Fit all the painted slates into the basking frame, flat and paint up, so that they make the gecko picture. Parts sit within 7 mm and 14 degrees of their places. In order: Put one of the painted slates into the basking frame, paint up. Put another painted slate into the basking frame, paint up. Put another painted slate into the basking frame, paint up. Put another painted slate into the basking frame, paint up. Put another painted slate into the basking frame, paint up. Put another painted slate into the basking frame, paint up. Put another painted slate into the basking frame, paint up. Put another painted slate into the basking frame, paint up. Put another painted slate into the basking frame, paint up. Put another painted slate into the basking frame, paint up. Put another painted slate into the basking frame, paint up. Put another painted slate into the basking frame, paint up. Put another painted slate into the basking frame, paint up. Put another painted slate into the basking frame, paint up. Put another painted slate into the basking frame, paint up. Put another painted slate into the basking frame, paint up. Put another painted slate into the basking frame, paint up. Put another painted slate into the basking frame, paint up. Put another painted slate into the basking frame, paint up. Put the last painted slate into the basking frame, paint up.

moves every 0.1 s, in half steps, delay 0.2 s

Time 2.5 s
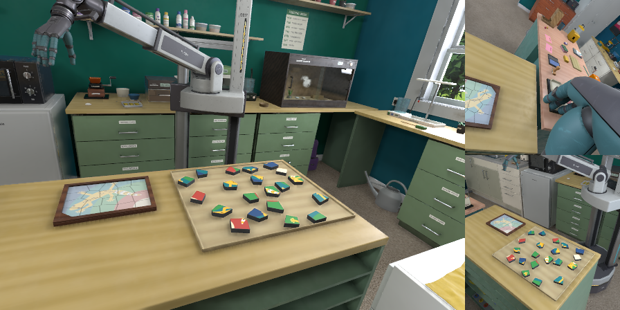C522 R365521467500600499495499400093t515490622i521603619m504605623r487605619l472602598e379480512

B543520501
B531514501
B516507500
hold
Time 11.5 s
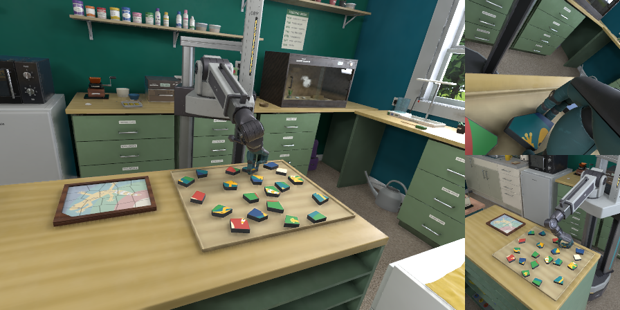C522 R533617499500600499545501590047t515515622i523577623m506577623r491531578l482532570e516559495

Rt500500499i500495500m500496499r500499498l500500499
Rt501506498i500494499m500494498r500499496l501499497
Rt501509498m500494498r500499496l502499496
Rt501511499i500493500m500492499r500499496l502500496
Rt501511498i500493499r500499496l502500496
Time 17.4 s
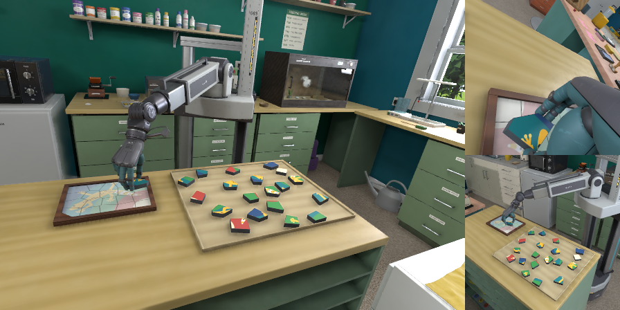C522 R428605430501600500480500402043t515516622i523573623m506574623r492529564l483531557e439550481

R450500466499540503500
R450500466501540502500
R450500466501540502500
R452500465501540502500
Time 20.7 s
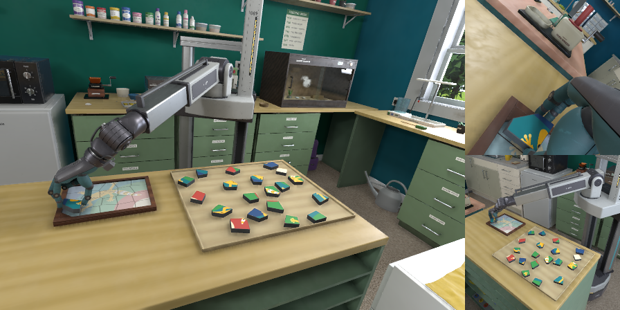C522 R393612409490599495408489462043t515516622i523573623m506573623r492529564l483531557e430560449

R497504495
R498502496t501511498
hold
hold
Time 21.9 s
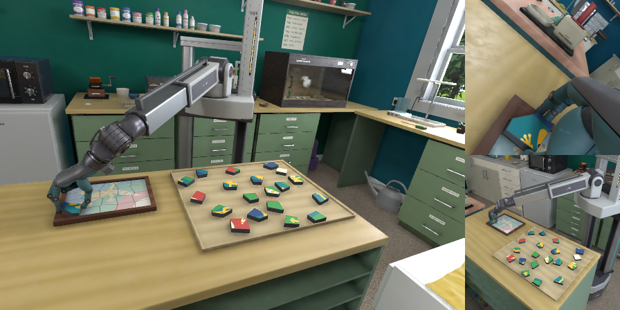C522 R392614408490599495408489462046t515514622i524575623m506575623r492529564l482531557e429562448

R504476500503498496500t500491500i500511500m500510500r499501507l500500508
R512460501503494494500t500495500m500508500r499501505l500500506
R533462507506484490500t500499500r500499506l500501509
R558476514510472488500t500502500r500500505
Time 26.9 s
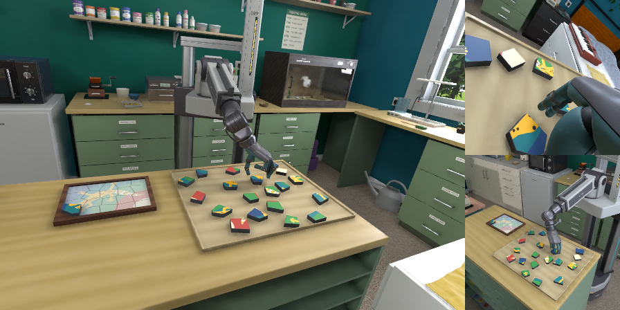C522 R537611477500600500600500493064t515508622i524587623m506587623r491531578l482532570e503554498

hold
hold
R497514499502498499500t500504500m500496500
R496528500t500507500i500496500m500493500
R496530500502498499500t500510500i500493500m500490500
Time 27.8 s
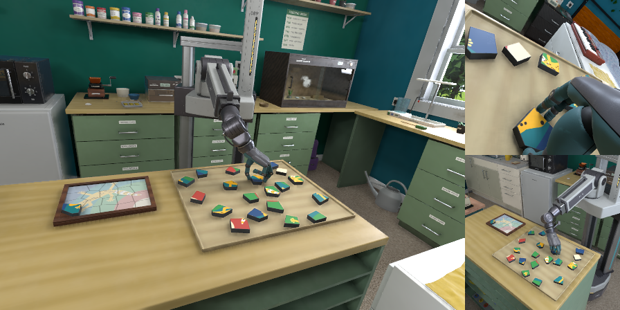C522 R536616477500600501600500494047t515517622i524580623m506577623r491531578l482532570e502558498

Rt501505499i499500500m500496499r500499496l501499496
Rt501509498i499495499m500493498r500499496l502499496
Rt500509498i499494499m500492498r500499496l502499496
Rt500509498i500494499m500491498r500499496l501500496
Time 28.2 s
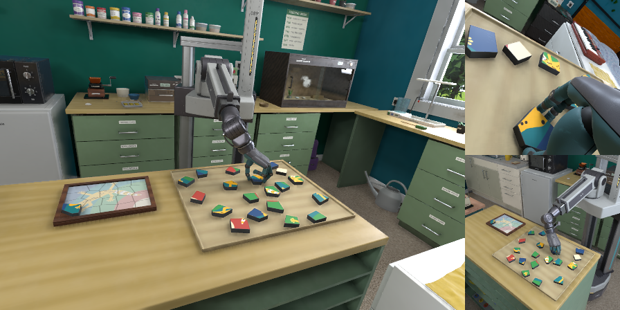C522 R536616477500600501600500494046t515517622i524581623m506574623r491531577l482532568e502559497

R497496499t500510499m499491499r500499496l501499496
R496476497t500511498r500499496l501499496
R493456495t500512498r500499496l501500496
R471444484498506501500r500499496l500500497
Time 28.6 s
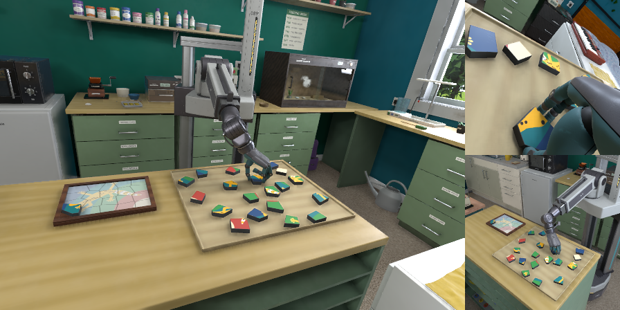C522 R536616477500600501600500494042t515517622i523577623m506572623r492530572l483531563e502558497

R444446471498514501500r500499496l500500498
R417462460500520500500m500492498r500500496l500500498
R403480454500524500500
R397492451500526500500r500500497
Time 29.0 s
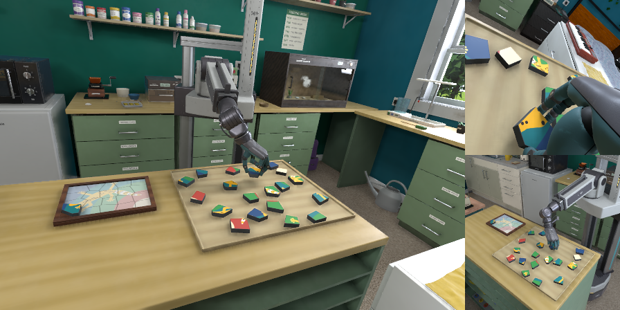C522 R530606474500600500599500490042t515517622i523577623m506572623r492528568l483531558e498550497

R398498453500526500500
R398502453501526502500
R396502454501524502500
R396502454500524500500
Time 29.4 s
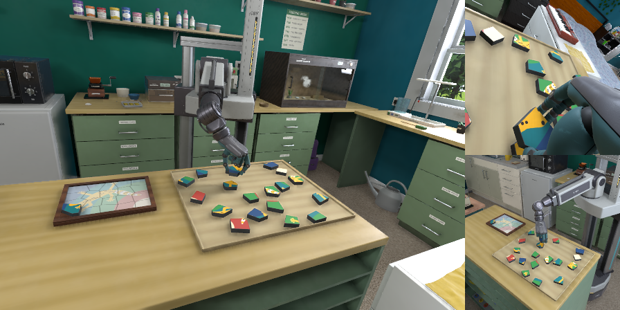C522 R510603465500600500596500472042t515517622i523577623m506572623r492528565l483531557e482548493

R396500454498526501500
R396500454499526503500
R396502454501524502500
R396502454501524502500
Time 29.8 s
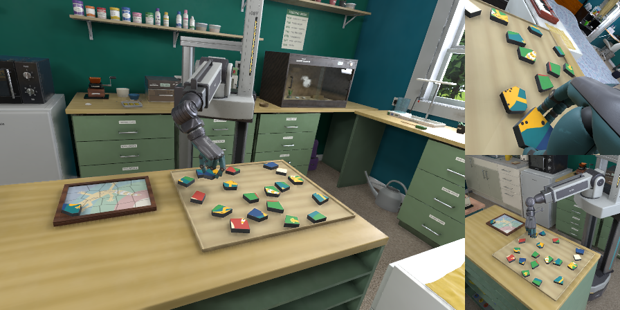C522 R489603456501600500590499456042t515517622i523577623m506572623r492528565l483531556e465548489

R397500456499526503500
R395500456498526501500
R397500456498524501500
R395502456501524502500
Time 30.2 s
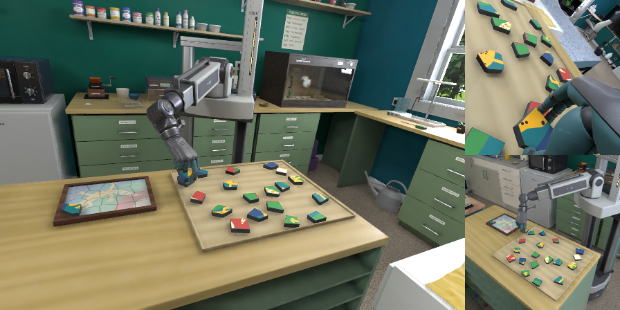C522 R467603447500600500580500440042t515517622i523577623m506572623r492528565l483531556e449549484

R396502458501526502500
R396502458501526502500
R396500458499524503500
R396500458498524501500
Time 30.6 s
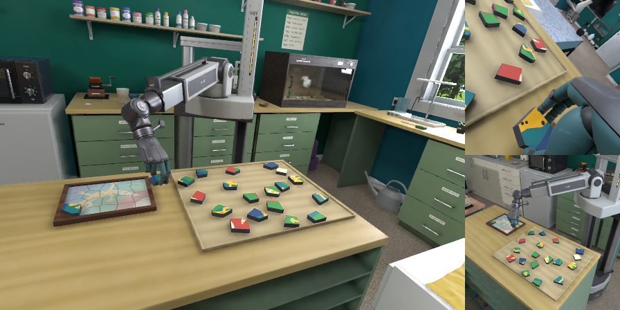C522 R445603438501600501568500427042t515517622i523577623m506572623r492528565l483531556e433549478

R397500460497526499500
R395500461492526498500
R397500460485524492500
R403500463482522492500
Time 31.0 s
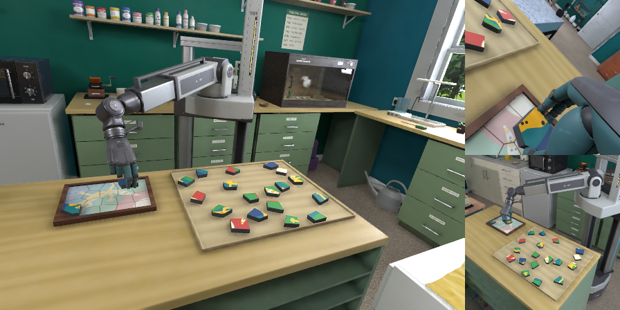C522 R423603430501600500554499416042t515517622i523577623m506572623r492528565l483531556e417550473

R411500466480522493500
R421502472481520494500
R433504477484516495500
R447510481486512496500
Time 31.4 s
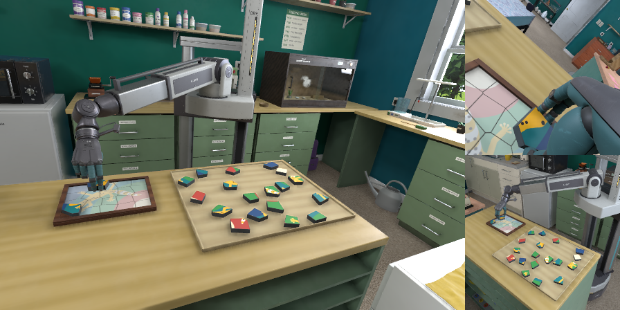C522 R403603422506599488539487409042t515517622i523577623m506572623r492528565l483531556e400553473

R457514484489510497500i500497500m500491497r500501498
R476518490492506498500
R491518496496504500500
R498514501
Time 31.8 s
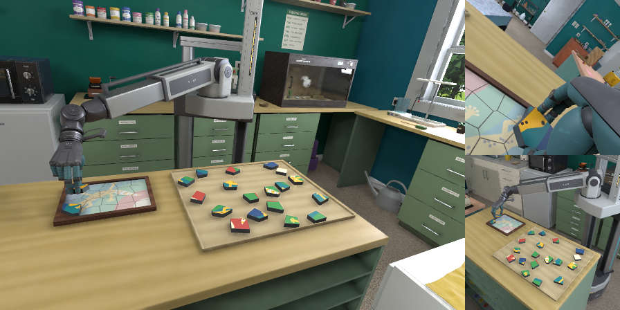C522 R391605418508597478530476408042t515517622i523577623m506572623r492528565l483531556e390558473

R500504500
hold
hold
hold
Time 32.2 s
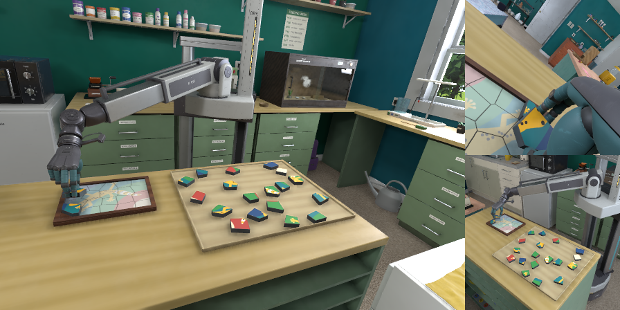C522 R390608418507597475528474408042t515517622i523577623m506572623r492529565l483531556e390561474

hold
R502500499
R504500500
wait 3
R499502498
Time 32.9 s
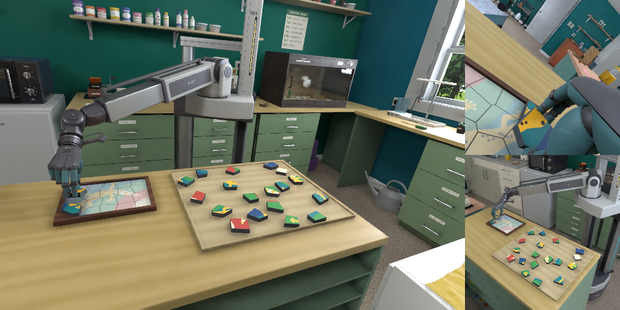C522 R390608418507597475528474407042t515517622i523577623m506572623r492529565l483531556e390561474

R499506498499498498500
R500510500
R500512500500498500500
R500512500500496500500
R500512500
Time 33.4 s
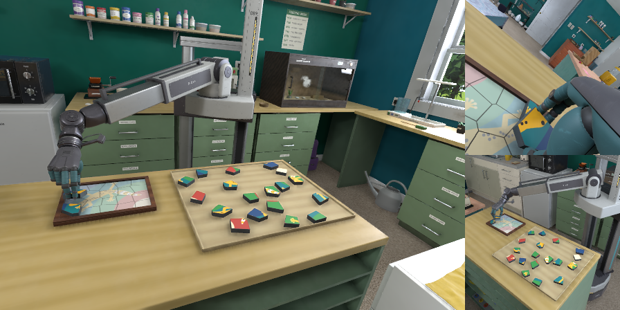C522 R390609418508596475529474408042t515517622i523577623m506572623r492529565l483531556e390563474

R500512500500498500500
R500510496
R498506492
hold
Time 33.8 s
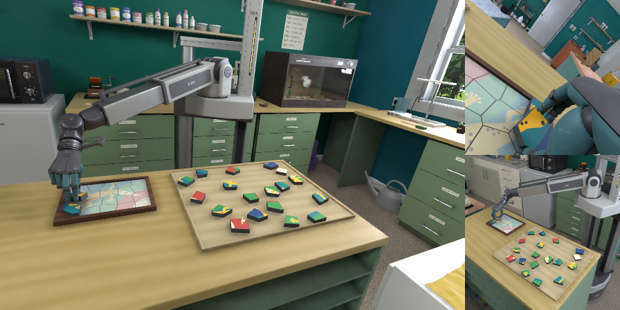C522 R390611418509596475530474408042t515517622i523577623m506572623r492529565l483531556e389565474

hold
hold
R501500497500498500500t500507499i500498500m500495498
R501502497t500501500i500499500m500499500r500500499
Rt500499500i500501500m500501500r500500501
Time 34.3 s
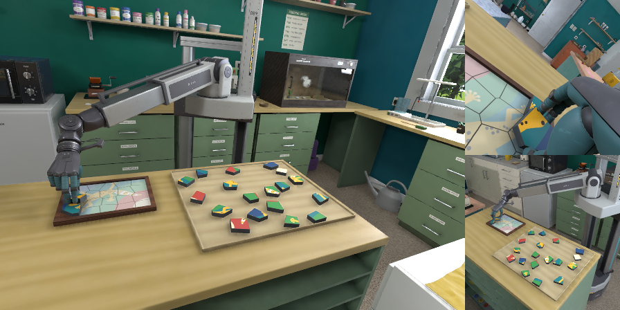C522 R390612417509596475531474408042t515517622i523577623m506572623r492529565l483531556e388566473

Rr499500500
Rt500499500i500502500m500501500r500500499
Rm500501500r500500499
Rt500496500i500504500m500505500r500500502l500500502
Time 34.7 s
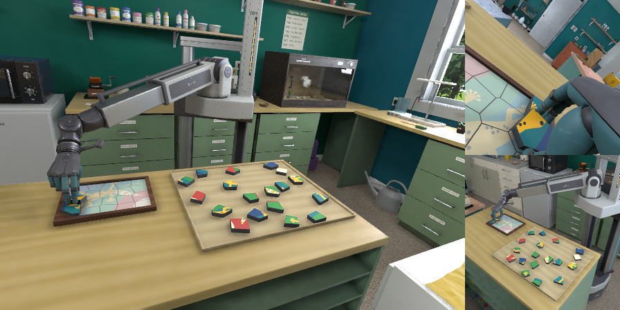C522 R390613417509596475531474409045t515515622i523578623m506573623r492529565l483531557e388566472

R502494499t500494500i500507500m500511500r499501507l499500505
R505478502503500501500t500496500r499501505l499501510
R513462507506496503500i500503500l500501507
R538466520513488507500r500501503l500501503
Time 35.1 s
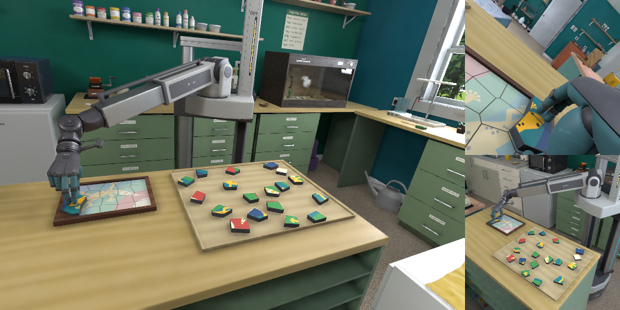C522 R390612417509596475531474409054t515512622i523582623m506579623r492529568l483531559e388565472

R568478534518482508500r500501503l500501502
R588492546521478509500r500501503l500501502
R594496552524474510500r500501503l500501502
R596498553521472509500r500501503l500501502
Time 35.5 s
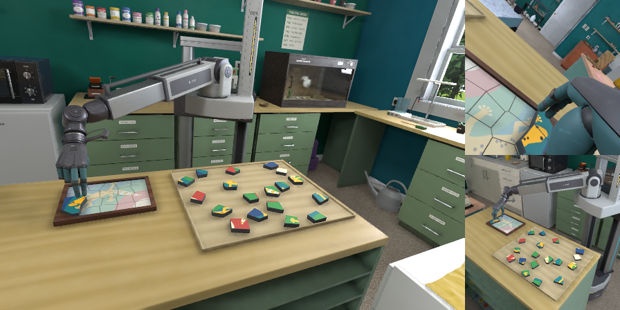C522 R398606421506598484539482410060t515510622i523585623m506584623r491530573l482532565e395557473

R596498553516474509500l500500504
R597500555510474506500
R598500556505472502500r500500501l500500503
R596502555502472499500
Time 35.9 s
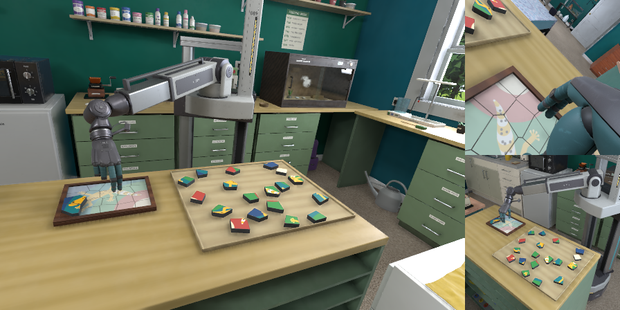C522 R417605432500600498555498417060t515510622i523585623m506584623r491532577l482533568e411552476

R596500555501474497500
R595500554501474497500
R592500553502474499500
R588500550502476499500
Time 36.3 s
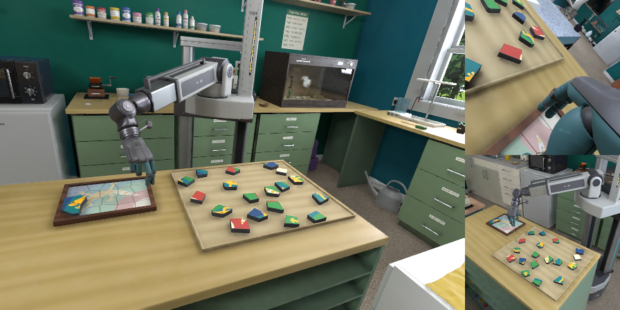C522 R437606444499600500570500429060t515510622i523585623m506584623r491532578l482532570e427551483

R582500547501478497500
R570502542501480497500
R560504536500482500500
R548510526500486500500
